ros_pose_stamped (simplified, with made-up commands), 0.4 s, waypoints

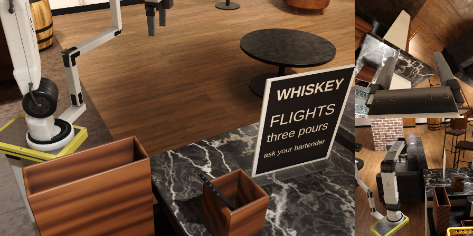R 399 175 268, 0 0 -100, 0 100 0, 68. Camera 735 -660 583, -26 78 -56, 95 32 0
pose: {position: {x: 0.3993, y: 0.1745, z: 0.2685}, orientation: {x: 0.000, y: 1.000, z: 0.000, w: 0.000}}
gripper: {position: 0.0680}

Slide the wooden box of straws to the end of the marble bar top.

pose: {position: {x: 0.4044, y: 0.1690, z: 0.2675}, orientation: {x: 0.004, y: 1.000, z: -0.004, w: 0.002}}
